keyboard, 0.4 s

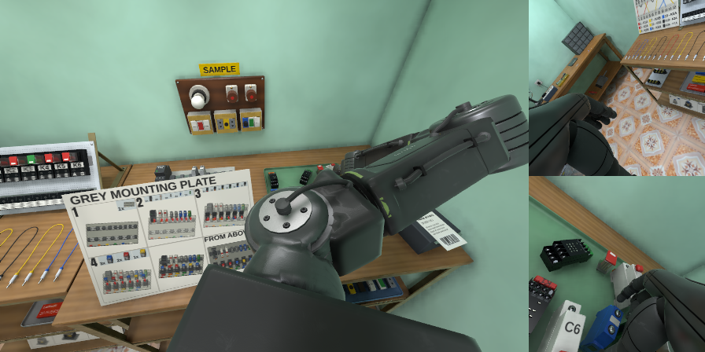R 265 553 545, 0 100 0, 15 0 99, 45, tips 12 0 104, 12 78 105, 5 36 63, -8 34 55, -18 33 50. L -507 243 -214, 0 100 0, 97 0 -26, 81, tips 13 10 103, 18 -89 104, 3 -90 105, -11 -90 102, -24 -88 86. Base. Head -75 43. Camera 1406, 0 68 73, 100 0 0

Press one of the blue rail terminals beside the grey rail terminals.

R> f6 x1
